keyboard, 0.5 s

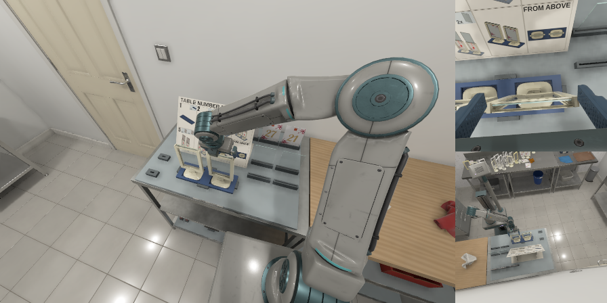R -28 510 446, 12 91 39, 95 1 -31, 110. Base. Camera 747, 0 75 66, 100 0 0

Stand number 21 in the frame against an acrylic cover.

> d50 r18 w24 i2 l1
